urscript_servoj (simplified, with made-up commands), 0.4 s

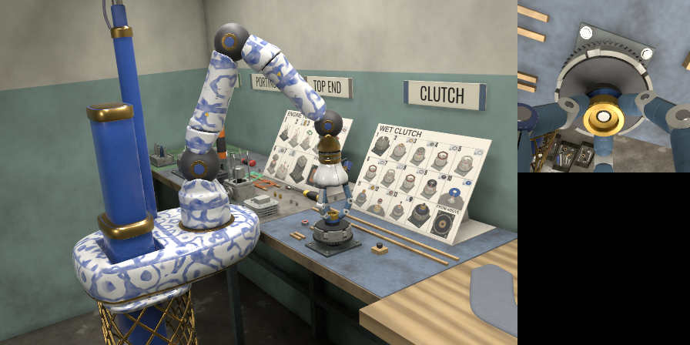R joints 28 15 -10 126 4 40 60, 340 -215 95, 0 0 -100, -20 -98 0, 27, tips 0 -22 145, 19 11 145, -19 11 145. Torso joints 514. Base. Camera -453 -1221 580, 48 84 -27, 86 -51 -8
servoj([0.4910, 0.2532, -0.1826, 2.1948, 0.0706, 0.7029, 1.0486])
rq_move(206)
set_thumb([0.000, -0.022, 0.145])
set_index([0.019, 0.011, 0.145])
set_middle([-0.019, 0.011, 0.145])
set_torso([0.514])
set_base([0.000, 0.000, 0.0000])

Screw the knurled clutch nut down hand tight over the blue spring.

servoj([0.4231, 0.2582, -0.2575, 2.1905, 0.0935, 0.7109, 1.4166])
rq_move(232)
set_thumb([0.000, 0.004, 0.132])
set_index([-0.013, -0.005, 0.123])
set_middle([0.011, -0.009, 0.123])
